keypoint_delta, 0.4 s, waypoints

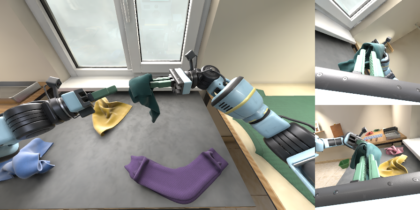R -16 199 327, -98 0 -18, -18 1 98, 8. L -152 204 294, 79 -2 62, 45 -67 -60, 12. Base. Head 0 43. Camera 608, 0 68 73, 100 0 0

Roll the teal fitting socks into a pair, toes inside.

R500500501499500505501500490 L506498504503509497496493505 B499500500
